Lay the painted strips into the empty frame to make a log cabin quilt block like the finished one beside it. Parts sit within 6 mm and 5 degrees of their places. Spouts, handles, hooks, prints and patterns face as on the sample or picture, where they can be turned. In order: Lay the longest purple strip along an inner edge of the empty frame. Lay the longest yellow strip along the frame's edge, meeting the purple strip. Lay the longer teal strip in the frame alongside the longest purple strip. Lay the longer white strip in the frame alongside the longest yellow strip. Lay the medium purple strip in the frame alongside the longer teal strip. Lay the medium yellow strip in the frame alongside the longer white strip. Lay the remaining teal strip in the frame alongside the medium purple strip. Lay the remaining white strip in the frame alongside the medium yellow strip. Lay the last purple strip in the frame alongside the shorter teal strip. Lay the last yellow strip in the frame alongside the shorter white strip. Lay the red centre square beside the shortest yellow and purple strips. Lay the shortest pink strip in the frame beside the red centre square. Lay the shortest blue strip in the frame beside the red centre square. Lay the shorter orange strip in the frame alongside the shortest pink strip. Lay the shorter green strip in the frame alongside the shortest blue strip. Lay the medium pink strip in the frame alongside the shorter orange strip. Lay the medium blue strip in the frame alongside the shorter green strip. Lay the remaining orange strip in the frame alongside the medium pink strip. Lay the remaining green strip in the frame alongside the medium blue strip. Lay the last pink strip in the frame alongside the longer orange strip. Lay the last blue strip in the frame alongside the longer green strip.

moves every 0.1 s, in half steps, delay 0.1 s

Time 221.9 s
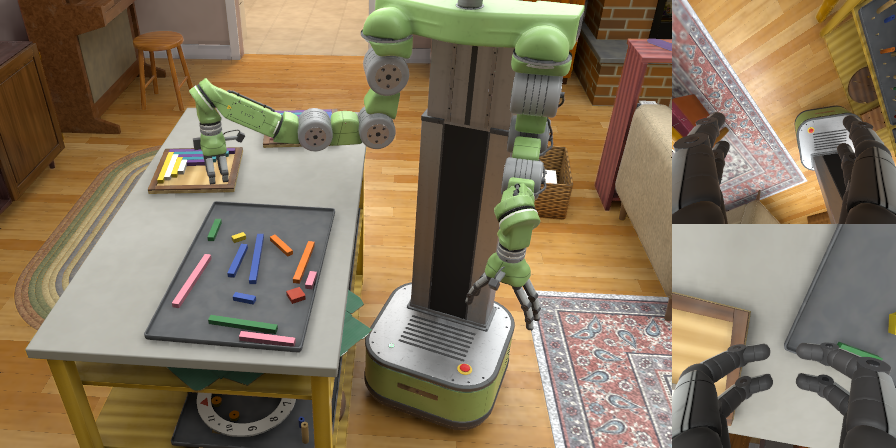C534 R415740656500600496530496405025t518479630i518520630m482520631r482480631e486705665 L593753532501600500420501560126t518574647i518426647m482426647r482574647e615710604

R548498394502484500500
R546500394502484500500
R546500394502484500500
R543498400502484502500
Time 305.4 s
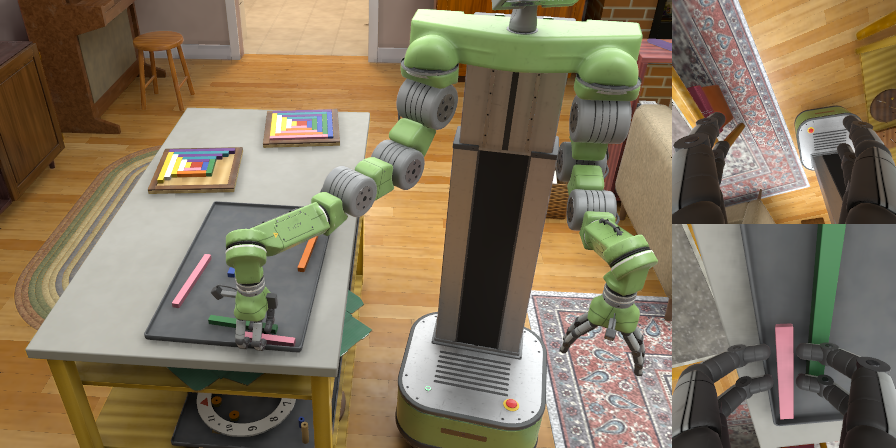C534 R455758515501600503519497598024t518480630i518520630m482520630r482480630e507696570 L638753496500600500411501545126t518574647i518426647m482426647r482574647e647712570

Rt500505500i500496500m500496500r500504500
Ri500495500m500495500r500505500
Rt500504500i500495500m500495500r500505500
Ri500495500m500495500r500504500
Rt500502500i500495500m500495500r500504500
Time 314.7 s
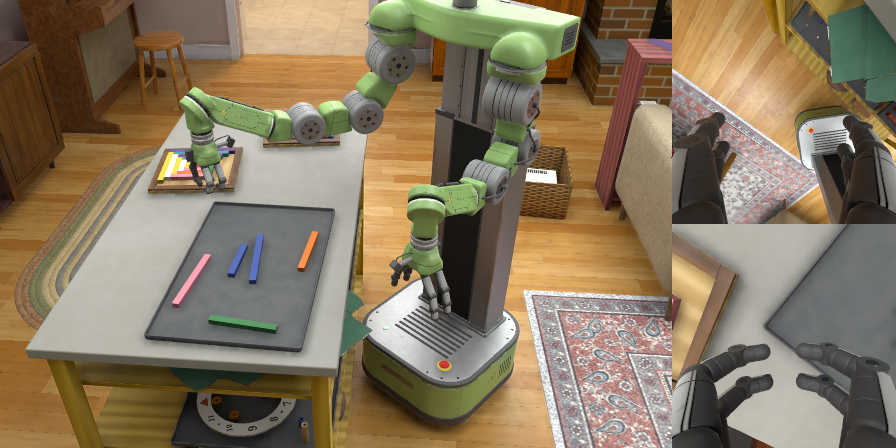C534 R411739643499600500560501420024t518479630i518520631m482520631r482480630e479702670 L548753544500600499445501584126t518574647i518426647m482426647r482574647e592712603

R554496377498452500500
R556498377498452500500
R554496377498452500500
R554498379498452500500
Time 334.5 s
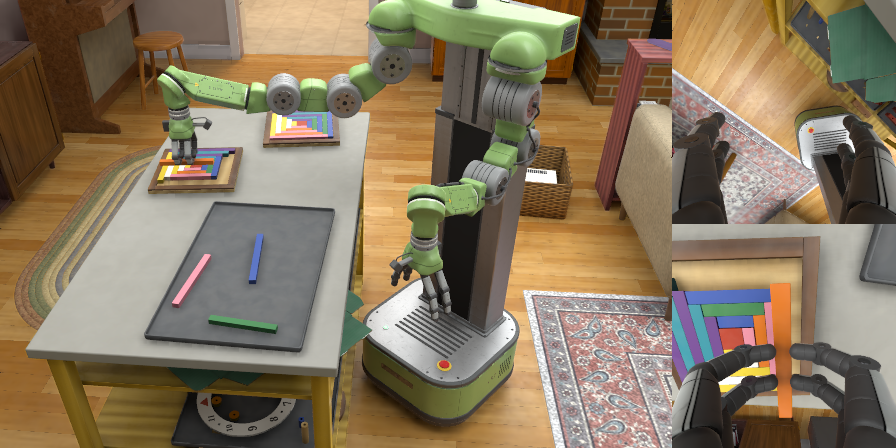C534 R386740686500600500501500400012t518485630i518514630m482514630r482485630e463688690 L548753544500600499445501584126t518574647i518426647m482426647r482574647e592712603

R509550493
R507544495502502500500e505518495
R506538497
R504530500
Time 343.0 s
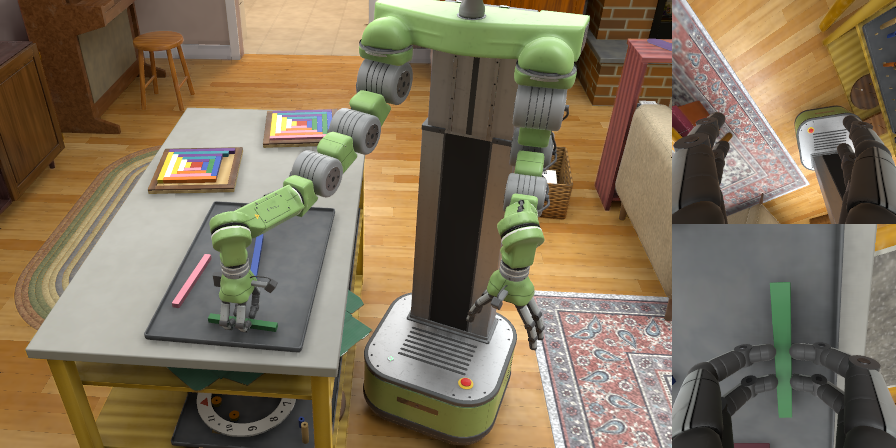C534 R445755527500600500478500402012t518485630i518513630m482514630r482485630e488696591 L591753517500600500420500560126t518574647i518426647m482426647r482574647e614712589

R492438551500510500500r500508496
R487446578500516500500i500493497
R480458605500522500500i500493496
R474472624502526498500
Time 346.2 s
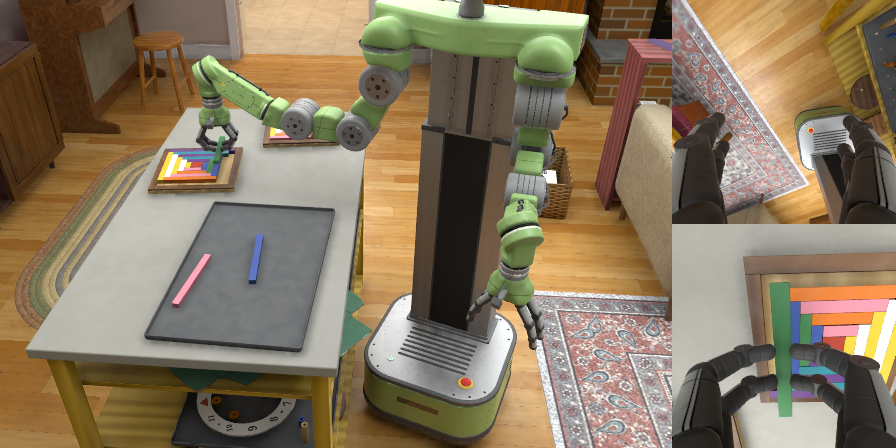C534 R408740704500600500400500499012t518485630i518513630m482514630r482485630e475702678 L591753518500600500420501560126t518574647i518426647m482426647r482574647e613712588

R504502500
R506518499
R508538497e507524495
R508548497500502500500e513526494
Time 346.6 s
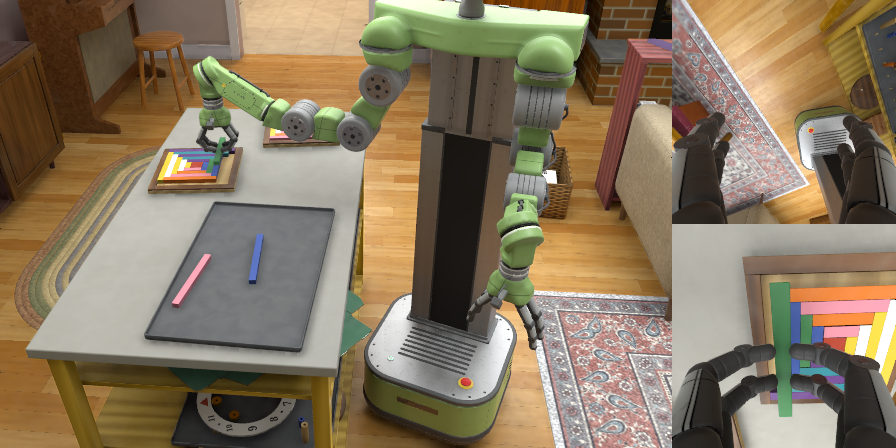C534 R408741704500600500400500499012t518485630i518513630m482514630r482485630e476704677 L591753518500600500420501560126t518574647i518426647m482426647r482574647e613712588

R506546497e509528495
R504538500
R502530500
R500518502
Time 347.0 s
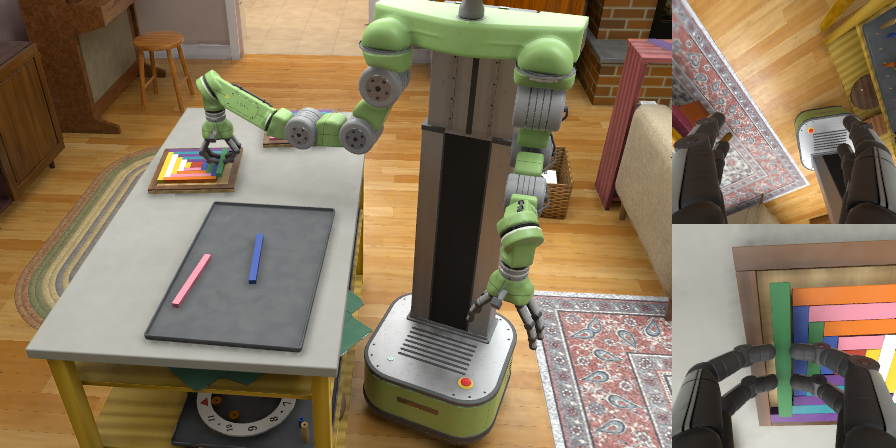C534 R409751703500600500400500500012t518485630i518513630m482514630r482485630e478710677 L591753518500600500420501560126t518574647i518426647m482426647r482574647e613712588

R500514504
R499504506
R497500506
hold
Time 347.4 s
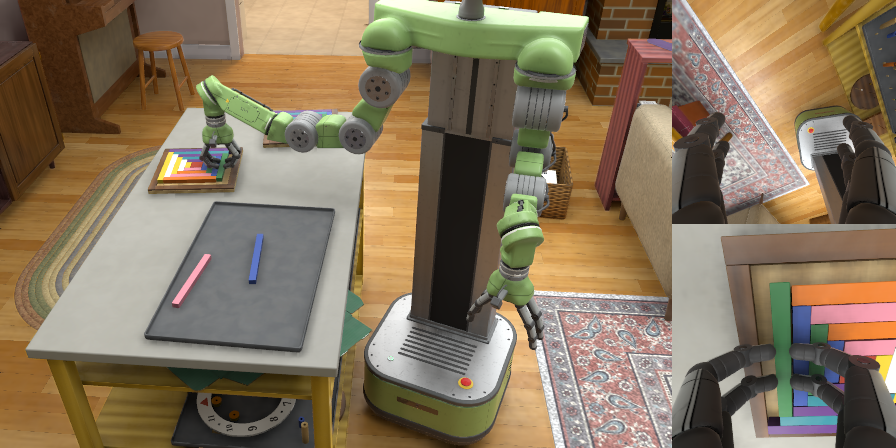C534 R408754704500600500400500500012t518485630i518513630m482514630r482485630e478711677 L591753518500600500420501560126t518574647i518426647m482426647r482574647e613712588

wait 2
R500500502i500495497m500496498r500507496
Rt500501499i500498499m500499499r500502499
Rt500499500i500501500m500501500r500499500
R502496500t500498500i500502500m500502500
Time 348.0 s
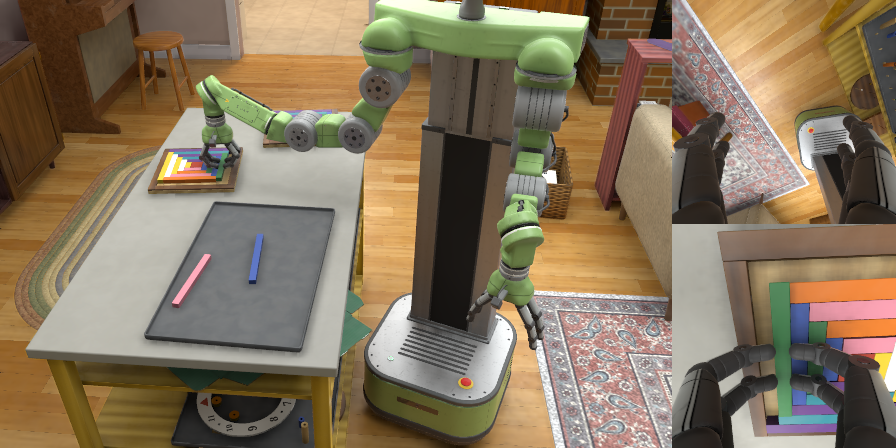C534 R408755704500600500400500500012t518485630i518513630m482513630r482485630e477711677 L591753518500600500420501560126t518574647i518426647m482426647r482574647e613712588

R502484500t500498500i500503500m500503500r500498500
R502472498t500497500i500504500m500504500r500497500
R503458492500494500500t500497500i500505500m500505500r500496500
R504452479500486500500
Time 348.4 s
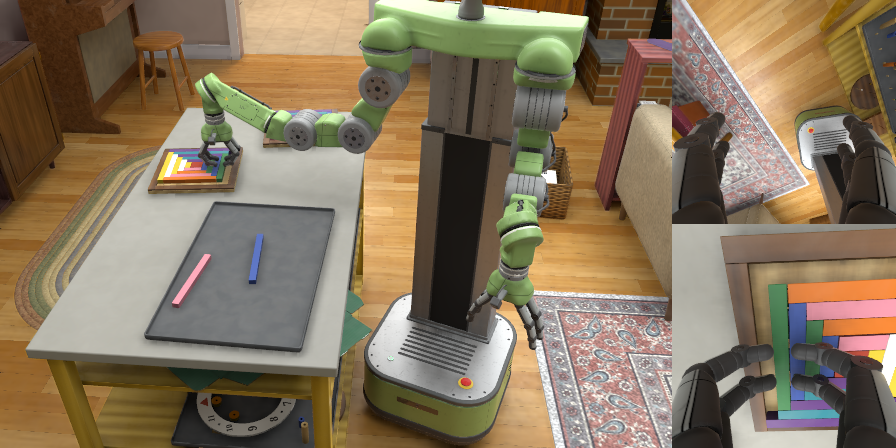C534 R408752704500600500400500500017t518482630i518515630m482516630r482483630e477710677 L591753518500600500420501560126t518574647i518426647m482426647r482574647e613712588

R505452455500472500500t500499501i500503501e505464477 Le500502500
R504458431500458500500t500499501r500499500
R503466407500444500500
R503478391500434500500i500501500
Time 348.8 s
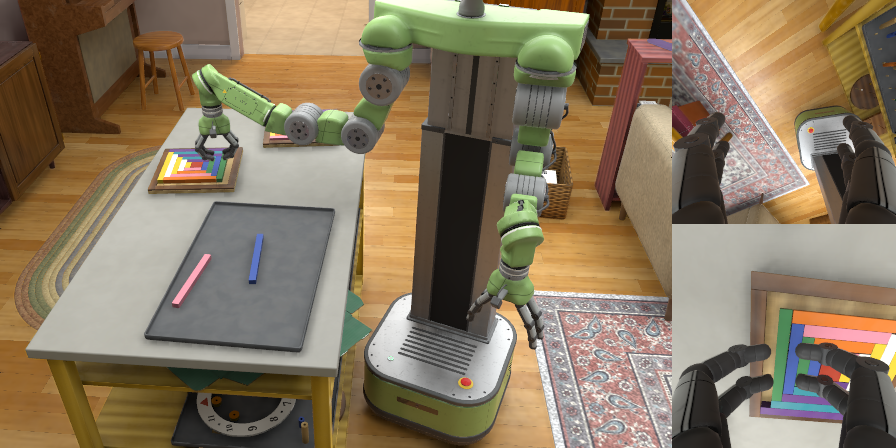C534 R408742695500600500402500481023t518480630i518519631m482520630r482480630e478703673 L591752518500600499420501560126t518574647i518426647m482426647r482574647e613712588

R502486383500428500500
R504494383500428498500
R502498383498428498500
R502498383498428498500
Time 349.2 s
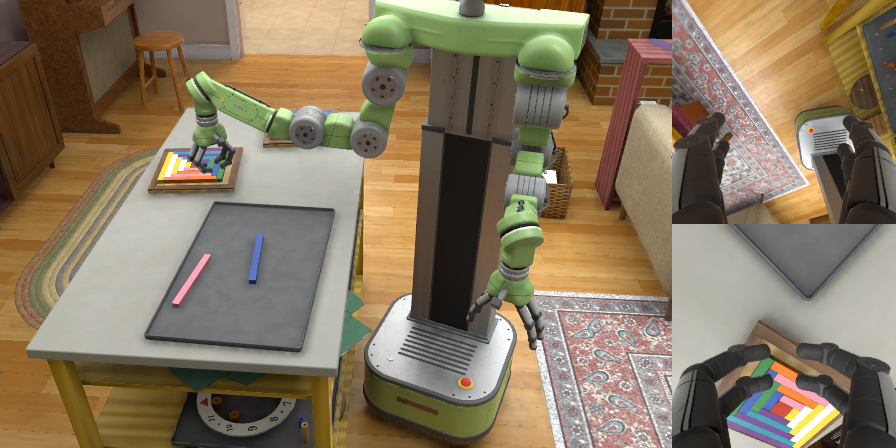C534 R408740672500600501423500436025t518479631i518520631m482520630r482480631e481701662 L591753518500600500420501560126t518574647i518426647m482426647r482574647e613713588

R502498383498428500500
R504498383498428500500
R504498383500428500500
R504498383500428500500
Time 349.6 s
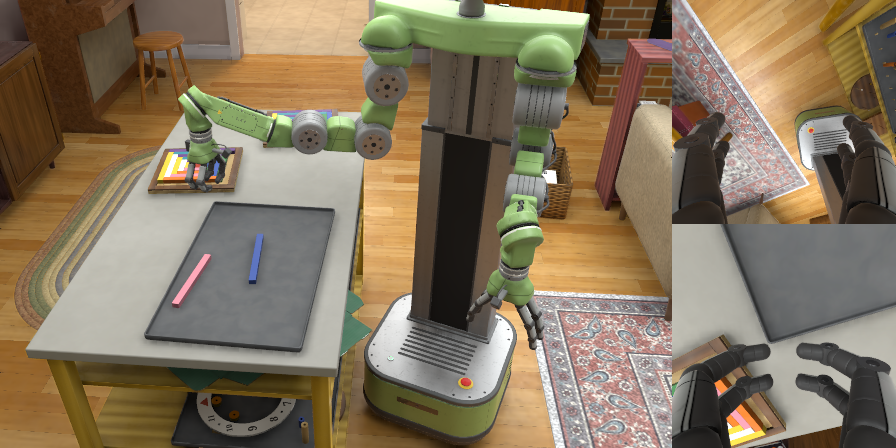C534 R408740647500600500465500406025t518479631i518520631m482520630r482480631e482700652 L591753518500600500420501560126t518574647i518426647m482426647r482574647e613713588

R504498383498428500500
R502498385498428500500
R502496383498428500500
R504496383498428500500
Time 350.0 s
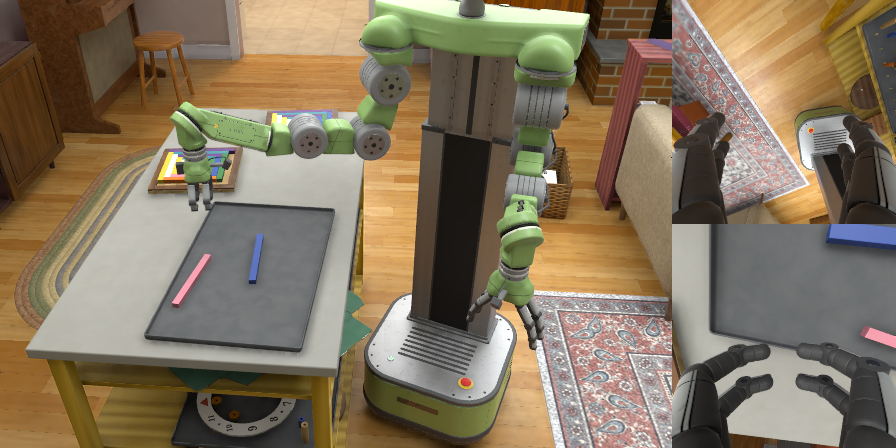C534 R408740622500600501517501402025t518479631i518520631m482520630r482480631e480697641 L591753518500600500420501560126t518574647i518426647m482426647r482574647e613713588

R504498383498428500500
R504498383498428502500
R502496383498428502500
R502496385498430502500
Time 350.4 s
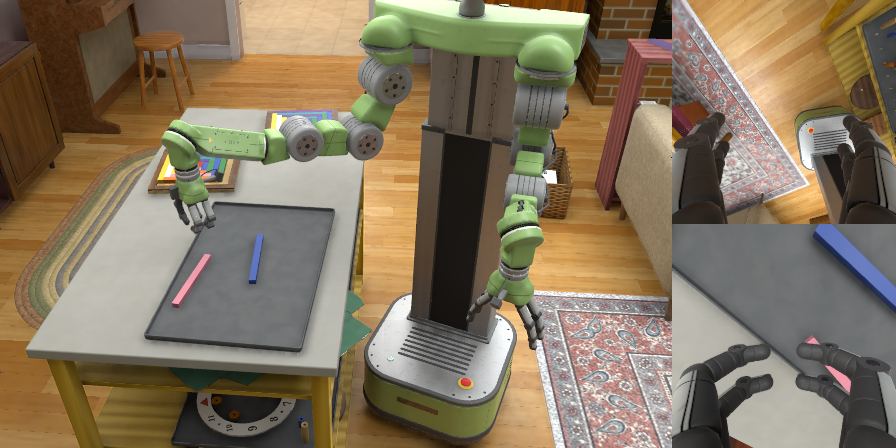C534 R409740597501600501565500424025t518479631i518520631m482520630r482480631e477693629 L591753518500600500420501560126t518574647i518426647m482426647r482574647e613713588

R503498393498434500500
R503498405498442500500e481478444
R502496429498456502500e485488455 Le500496498
R503496453498470502500
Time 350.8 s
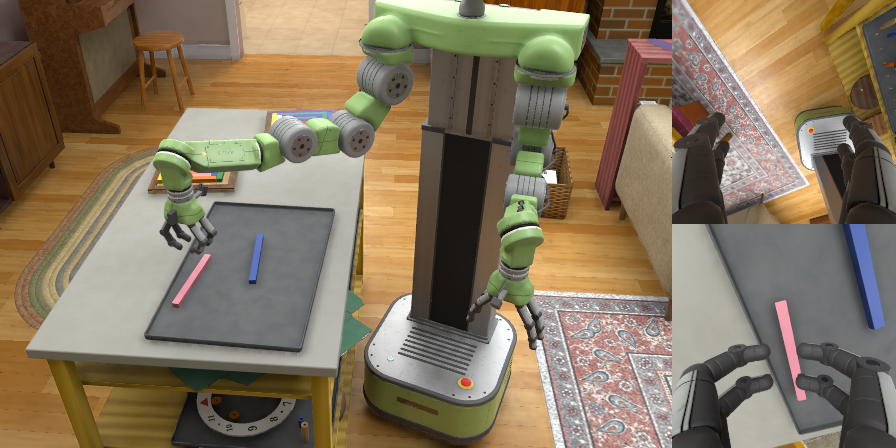C534 R409740574501600501593500462025t518479631i518520631m482520630r482480631e473686616 L591753517500600499420501560126t518574647i518426647m482426647r482574647e614713588

R501494478498484502500
R501498494
R500498502498500500500
R502498502
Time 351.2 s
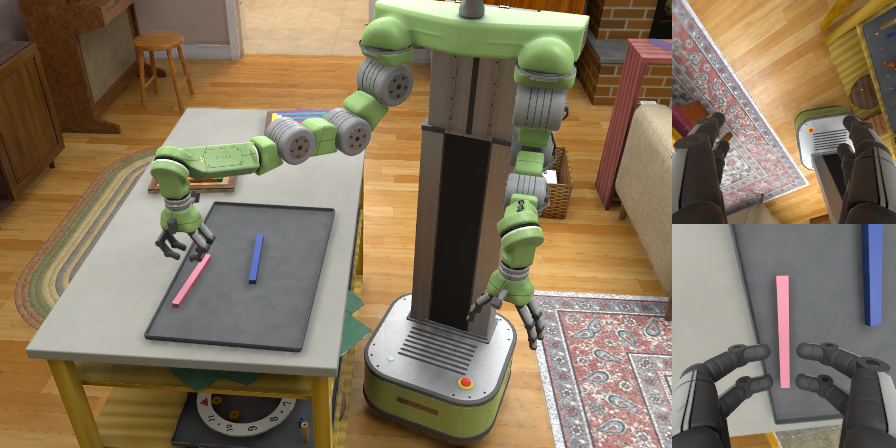C534 R409740568500600501597500476025t518479631i518520631m482520630r482480631e472685612 L591753518500600500420501560126t518574647i518426647m482426647r482574647e614712589

R502502504
R505522507
R506542513
R506556513
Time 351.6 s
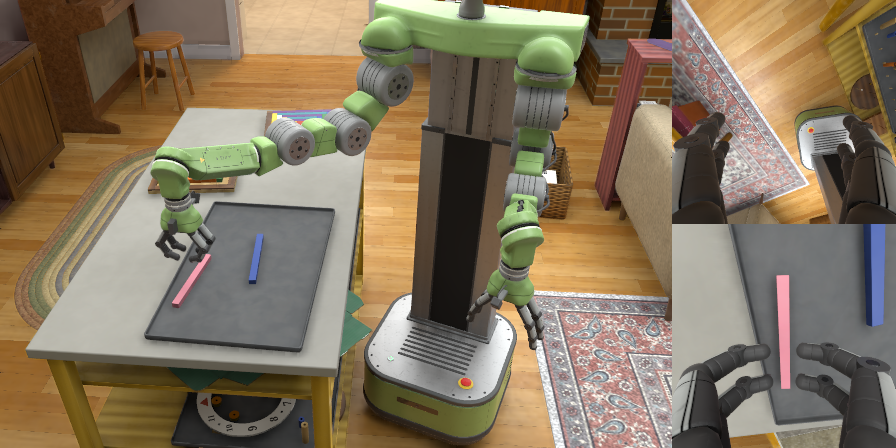C534 R409741568500600500597500476025t518479631i518520631m482520630r482480631e472686613 L591753518500600500420501560126t518574647i518426647m482426647r482574647e614712589

R505558511
R505552509
R503542506
R502528504
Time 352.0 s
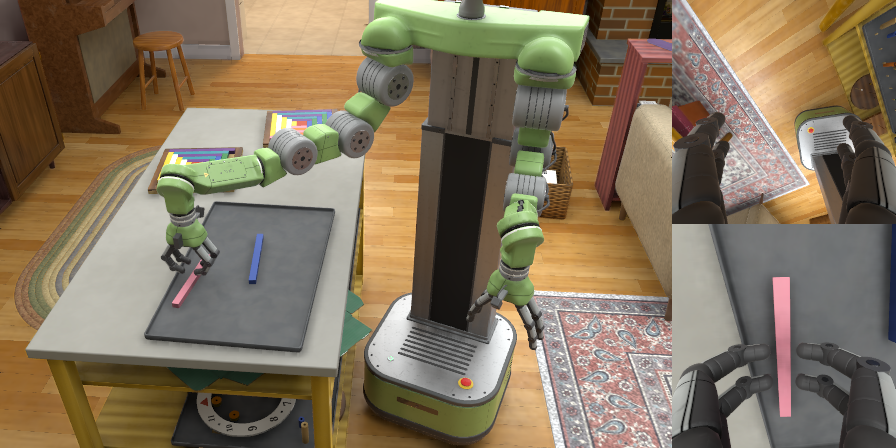C534 R410753570500600500597500476025t518479631i518520631m482520630r482480631e473694614 L591753518500600500420501560126t518574647i518426647m482426647r482574647e614712589

R502518502
R502508502
hold
hold
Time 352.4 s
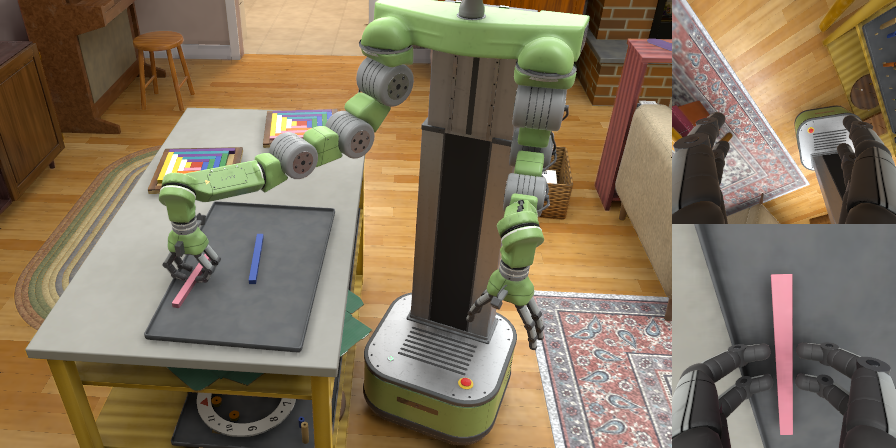C534 R410758571500600500597500476025t518479631i518520631m482520630r482480631e473697615 L591753518500600500420501560126t518574647i518426647m482426647r482574647e614712589

Rt500503500i500497500m500498500r500503500
Rt500506500i500495500m500496500r500505500
Ri500495500
Rt500504500i500495500m500496501r500505500
Rt500503500i500495500m500496500r500505500
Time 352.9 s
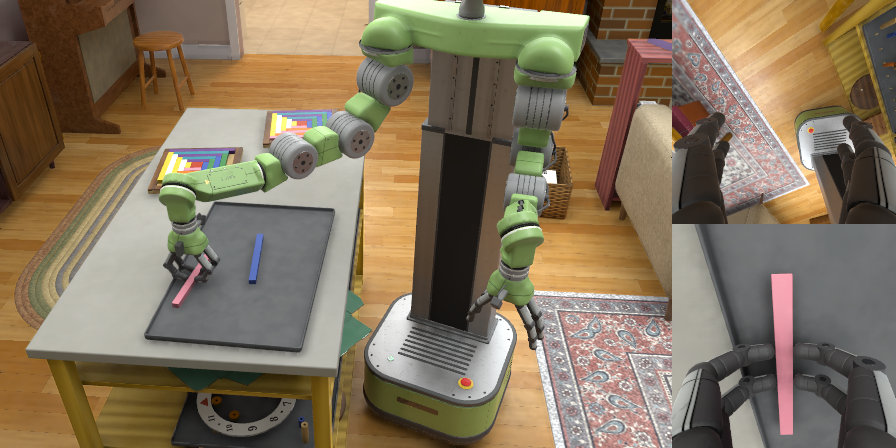C534 R410758571500600500597500476016t518484631i518517631m482517630r482484631e473697615 L591753518500600500420501560126t518574647i518426647m482426647r482574647e614712589

Rt500498500i500500499m500495500r500505500
Rt500499499i500497499m500498499r500502499
Rt500502498i500494497m500495497r500505497
R502498502
R502484502r500505497
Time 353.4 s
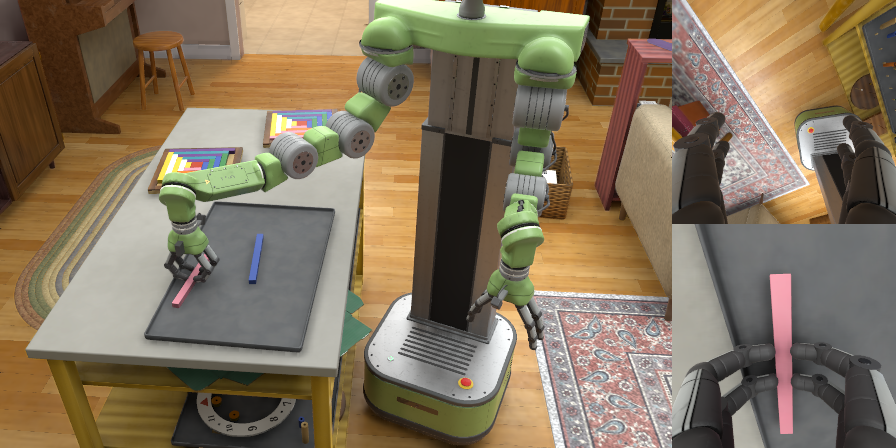C534 R410758571500600500597500476013t518485630i518514630m482514630r482486631e473697615 L591753518500600500420501560126t518574647i518426647m482426647r482574647e614712588

R502468504t500501499
R501448512500504500500t500502499r500506497
R499440526500508500500t500503498i500494497m500495497r500507496
R492438551500518500500i500493496m500494497
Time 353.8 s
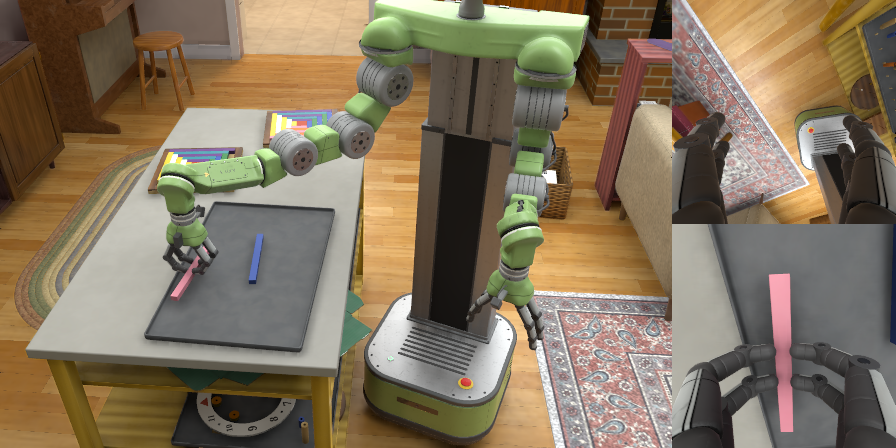C534 R409751572500600500597500474012t518485630i518514630m482514630r482486631e473695615 L591753517500600500420501560126t518574647i518426647m482426647r482574647e614712588

R487446578500526500500m500493497r500508496
R482458605500534500500
R479470625500542500500
R478484634502546498500r500508495
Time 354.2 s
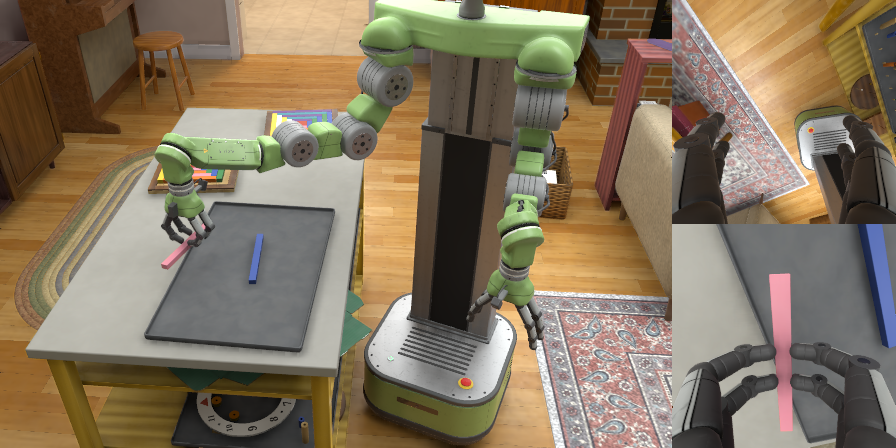C534 R406741589499600499589500455012t518485630i518514630m482514630r482486631e474693623 L591753518500600500420500560126t518574647i518426647m482426647r482574647e614712589

R478494636502546498500e493504563
R478498636502546500500e493504563
R476498636502546500500e491504561
R476498636500546500500e487504560
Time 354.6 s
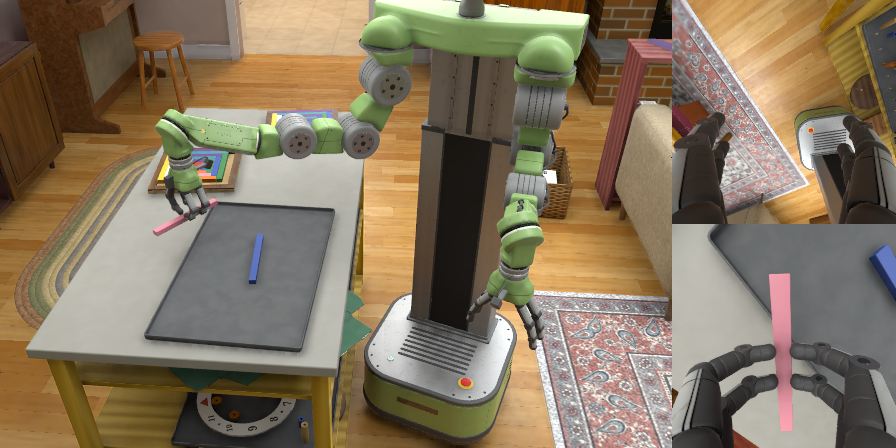C534 R401740617500600500570500428012t518485630i518514630m482514630r482486631e473694637 L591753518500600500420500560126t518574647i518426647m482426647r482574647e614712588

R478498634500544500500e485502558
R478498634502544500500e485498556
R478498634502546500500e483494556
R478498634502546500500
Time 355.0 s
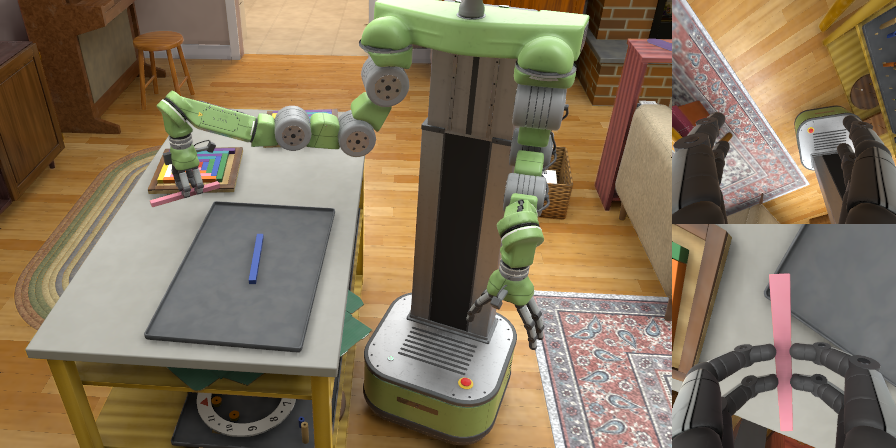C534 R395740645500600500543500410012t518485630i518514630m482514630r482486631e471695649 L591753518500600500420501560126t518574647i518426647m482426647r482574647e614712588

R477498632500544500500
R480496621500540502500
R483496609502536502500
R488498582502528502500
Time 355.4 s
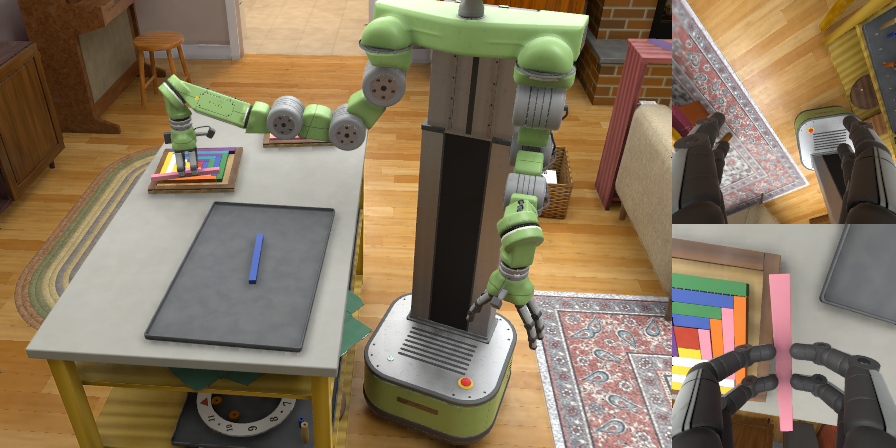C534 R391740672500600499513499401012t518485630i518514630m482514630r482486631e466693662 L591753518500600500420501560126t518574647i518426647m482426647r482574647e614712588

R492498555502520502500
R497498529
R501496510500504500500
hold
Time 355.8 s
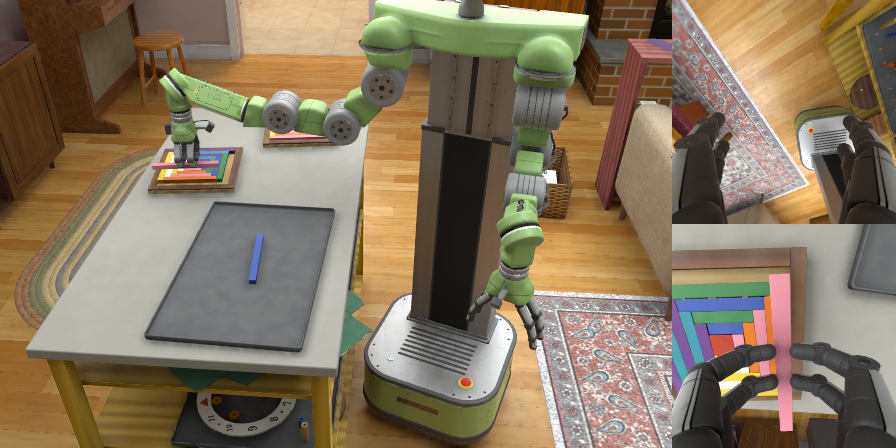C534 R389740682500600500501500400012t518485630i518514630m482514630r482486631e463692668 L591753518500600500420501560126t518574647i518426647m482426647r482574647e614712588

hold
R506518497
R509538495
R511550493
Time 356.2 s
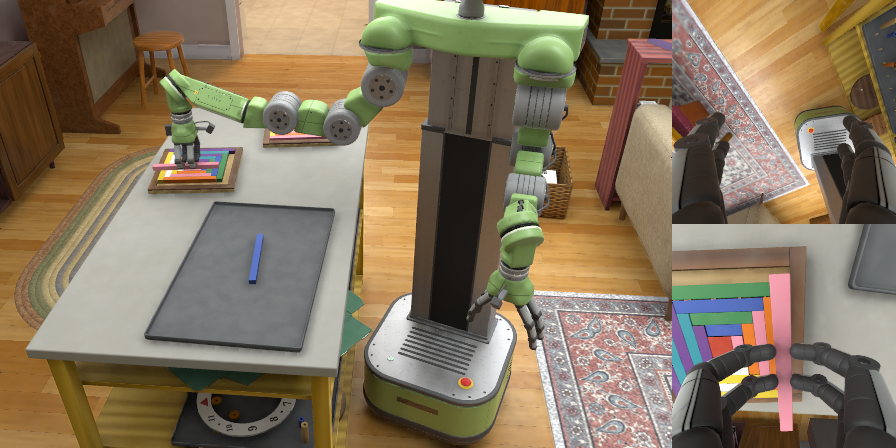C534 R389742681500600500500500400012t518485630i518514630m482514630r482486631e463693668 L591753518500600500420501560126t518574647i518426647m482426647r482574647e614712588

R509546495500502502500
R508538497
R504528500500500500500
R500516504
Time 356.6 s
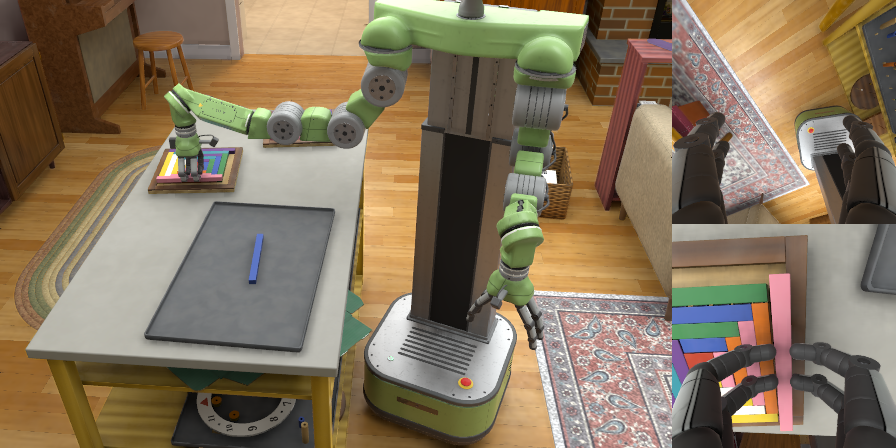C534 R390752680500600500500500400012t518485630i518514630m482514630r482486631e466700667 L591753518500600500420501560126t518574647i518426647m482426647r482574647e614712588

R499506506
R499500506
R499498506
hold
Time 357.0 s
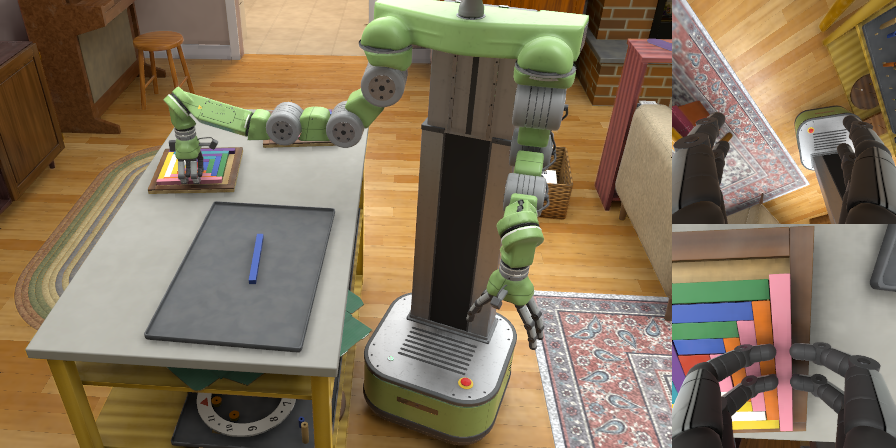C534 R390753681500600500500500400012t518485630i518514630m482514630r482486631e465700668 L591753518500600500420501560126t518574647i518426647m482426647r482574647e614712588

R502500502
R502502502m500493496r500508496
R502504502
Rt500504498
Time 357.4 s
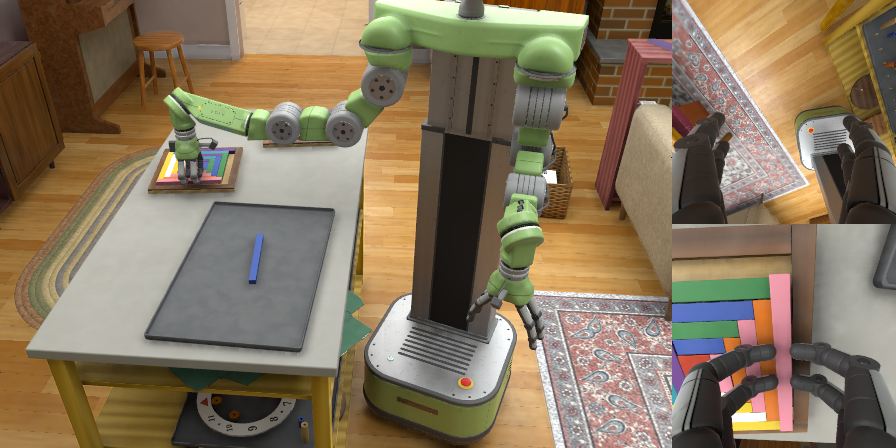C534 R389754682500600500500500400012t518485630i518514630m482514630r482486631e465700668 L591753518500600500420501560126t518574647i518426647m482426647r482574647e614712588

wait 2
Rt500502499i500496498m500496498r500504498
R502500502t500499500i500499500m500499500r500501500
R502498502i500501500m500501500r500499500
R502494502t500498500i500502500m500502500r500498500
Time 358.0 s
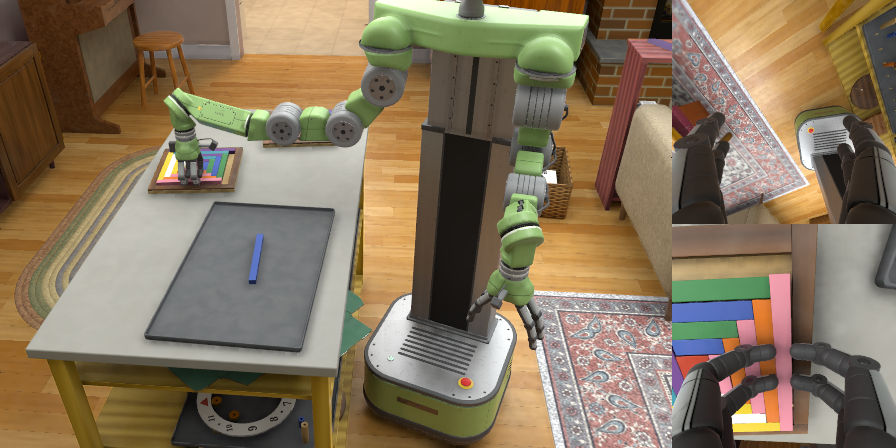C534 R389755682500600500500500400012t518485630i518514630m482514631r482486631e465701668 L591753518500600500420501560126t518574647i518426647m482426647r482574647e614712588

R502484502t500497500i500503500m500503500r500497500
R504472498t500495500i500506500m500505500r500494500
R509458491500496500500
R516452478500490500500r500497500
